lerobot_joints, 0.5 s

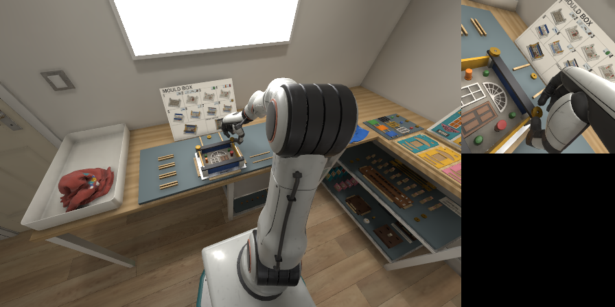R joints 21 11 111 32 44 -89, 617 -95 83, 0 -1 -100, 90 43 0, 15, tips 24 41 154, 25 92 156, 9 62 105, -14 57 94, -30 55 84. Torso joints 403. Base. Camera 16 129 669, 64 -23 -74, -34 -94 0
{"j1.pos": 20.7, "j2.pos": 11.3, "j3.pos": 111.1, "j4.pos": 32.1, "j5.pos": 44.4, "j6.pos": -88.5, "grip.pos": 11, "thumb_x.pos": 24.1, "thumb_y.pos": 40.7, "thumb_z.pos": 154.4, "index_x.pos": 24.5, "index_y.pos": 92.5, "index_z.pos": 156.2, "middle_x.pos": 8.8, "middle_y.pos": 61.7, "middle_z.pos": 104.9, "ring_x.pos": -13.9, "ring_y.pos": 56.9, "ring_z.pos": 93.6, "little_x.pos": -30.1, "little_y.pos": 55.2, "little_z.pos": 84.4, "t1.pos": 403.0, "forward.pos": 0.0, "left.pos": 0.0, "turn_left.pos": 0.0}

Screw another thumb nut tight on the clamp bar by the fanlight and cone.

{"j1.pos": 22.5, "j2.pos": 28.1, "j3.pos": 87.4, "j4.pos": 12.2, "j5.pos": 88.2, "j6.pos": -137.4, "grip.pos": 9, "thumb_x.pos": 24.1, "thumb_y.pos": 42.7, "thumb_z.pos": 154.4, "index_x.pos": 24.5, "index_y.pos": 90.4, "index_z.pos": 156.2, "middle_x.pos": 9.2, "middle_y.pos": 61.9, "middle_z.pos": 105.1, "ring_x.pos": -14.0, "ring_y.pos": 56.9, "ring_z.pos": 93.5, "little_x.pos": -30.4, "little_y.pos": 55.4, "little_z.pos": 84.2, "t1.pos": 403.0, "forward.pos": -0.1, "left.pos": 0.0, "turn_left.pos": 0.0}
